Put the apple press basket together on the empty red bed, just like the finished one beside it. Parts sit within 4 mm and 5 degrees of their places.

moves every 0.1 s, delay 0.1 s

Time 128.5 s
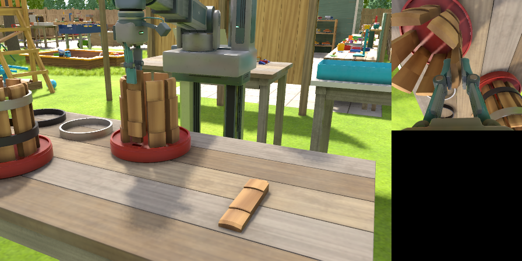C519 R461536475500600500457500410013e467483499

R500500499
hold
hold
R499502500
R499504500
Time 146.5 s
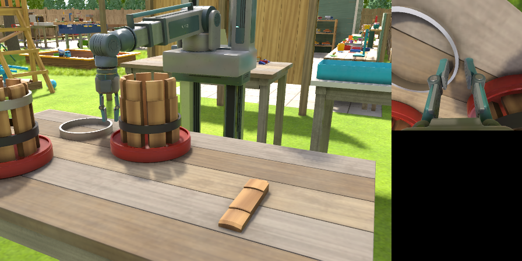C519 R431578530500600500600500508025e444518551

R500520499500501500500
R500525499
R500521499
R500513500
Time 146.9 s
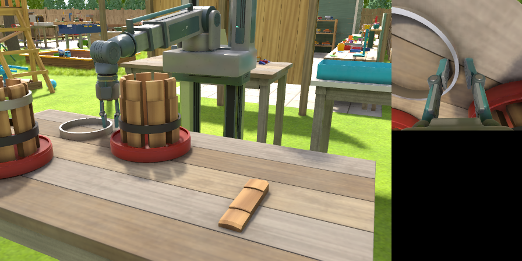C519 R431585529500600500600500507025e444524550

hold
R500502500
hold
hold
R500500500500500500474
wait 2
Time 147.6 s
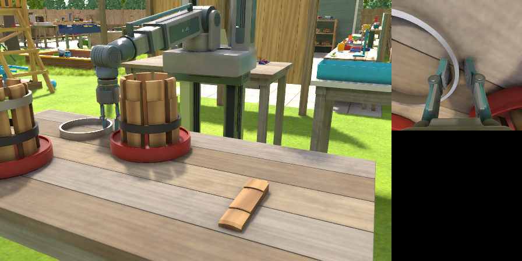C519 R431587529500600500600500507025e444525550

hold
hold
hold
hold
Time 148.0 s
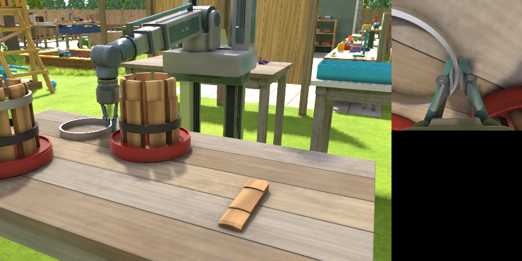C519 R431587529500600500600500507006e444525550

hold
R500497500
R500492500
R500485500
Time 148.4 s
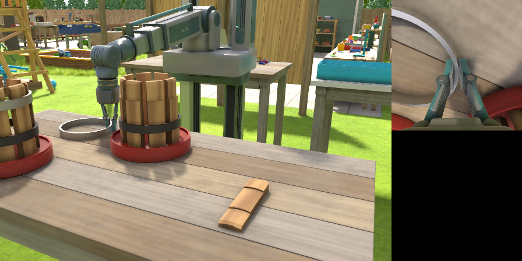C519 R431586529500600500600500507006e444525550

R500479500
R500475500
R500473500
R500477500
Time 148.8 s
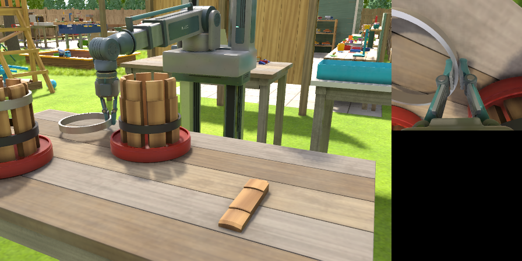C519 R431579529501600500600499507006e443519550

hold
hold
R500498500
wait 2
R503483499499499503500
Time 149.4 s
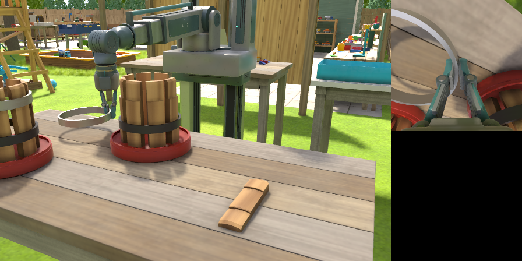C519 R431575529501600500600499507006e443516550

R507468497499498503500
R513451494499496503500
R518442491499496503500
R521438489498495503500
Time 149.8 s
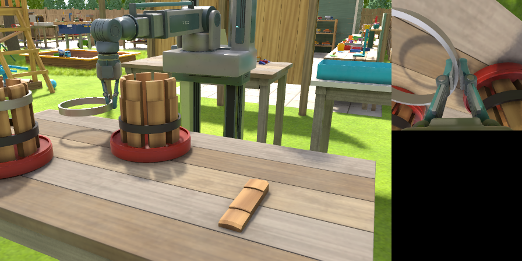C519 R435562528499600499599501510006e448505550

R522436488498496503500
R525437487498495502500
R527440485499495502500
R534445482499495502500
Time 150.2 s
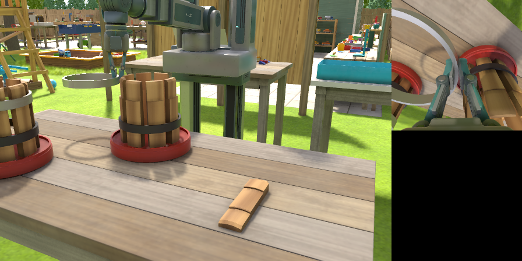C519 R443540523497600497599503516006e455487547

R540452478500495502500
R548465473500494501500
R553477469501493501500
R557488467501493501500
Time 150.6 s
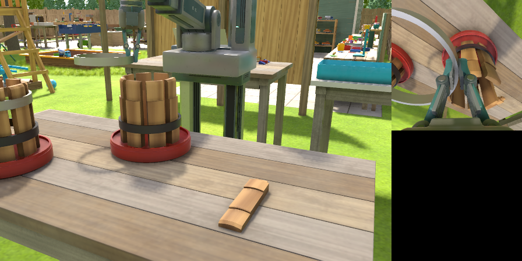C519 R458527515496600498597504522006e468476539

R558494466501493501500
R556498468501493501500
R552500470501494501500
R544504474
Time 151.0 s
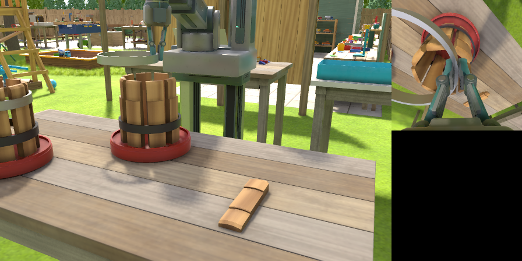C519 R478526503496600499595504530006e484475528

R536509479500497501500
R523515487
R512517494
R504513498
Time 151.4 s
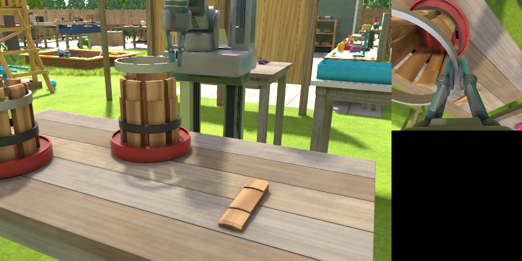C519 R487531498496600500594504533006e492479522

hold
hold
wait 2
R499502501499501501500
R499506501
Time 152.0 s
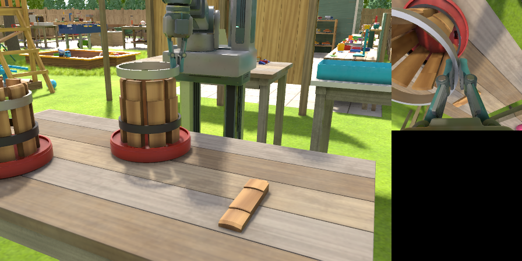C519 R488533497496600500594504533006e492481522

R499510501
R500512500499500501500
R500516500
R500519500
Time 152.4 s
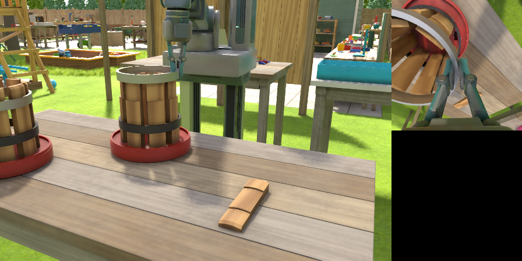C519 R488537497497600499595503532006e492485523

R500521501
R500519500
R500517501
R500514500
